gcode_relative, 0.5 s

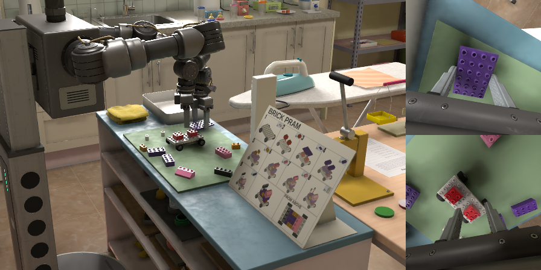R 487 -73 115, 1 0 -100, -46 -89 0, 43. L 631 70 36, 0 0 -100, 15 -99 0, 63. Base. Camera -427 -1751 842, 47 80 -38, 86 -51 0

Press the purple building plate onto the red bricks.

T1 G91 G1 X-78.1 Y-54.6 Z-28.0 A0.2 B0.2 C-51.5 S43.2
T2 G91 G1 X-85.2 Y-74.0 Z55.0 A0.1 B0.1 C-5.0 S50.9
